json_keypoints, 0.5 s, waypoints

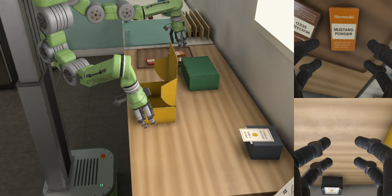R 425 -480 1000, 34 0 -94, -1 100 0, 35, tips 18 -25 146, 18 26 147, -18 25 146, -18 -26 147. L 689 352 950, 10 3 -99, -32 95 0, 70, tips 18 43 147, 18 -43 147, -18 -43 147, -18 43 147. Base. Camera 364 -1416 1711, 5 84 -55, 100 -9 -3
{"right": {"points": [384.2, -480.8, 1112.7, 425.6, -507.8, 999.9, 425.3, -452.8, 1000.1], "thumb": [18.3, -25.5, 146.4], "index": [18.4, 25.5, 146.6], "middle": [-18.4, 25.2, 146.3], "ring": [-18.4, -25.6, 146.7]}, "left": {"points": [677.2, 348.0, 1069.5, 674.7, 395.0, 950.2, 703.3, 309.3, 950.0], "thumb": [18.3, 43.3, 146.7], "index": [18.4, -43.0, 146.5], "middle": [-18.4, -42.8, 147.1], "ring": [-18.4, 43.2, 146.7]}, "base": [0.0, 0.0, 0.000]}

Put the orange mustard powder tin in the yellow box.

{"right": {"points": [383.9, -480.8, 1112.8, 425.5, -507.9, 1000.1, 425.1, -452.5, 1000.2], "thumb": [18.3, -25.7, 146.4], "index": [18.4, 25.9, 146.2], "middle": [-18.4, 25.6, 146.4], "ring": [-18.4, -25.6, 146.0]}, "left": {"points": [674.2, 348.9, 1000.0, 671.6, 396.1, 880.8, 700.4, 310.1, 880.6], "thumb": [18.3, 43.9, 146.7], "index": [18.4, -43.3, 146.5], "middle": [-18.4, -43.2, 147.1], "ring": [-18.4, 43.5, 146.7]}, "base": [0.1, 0.1, 0.000]}
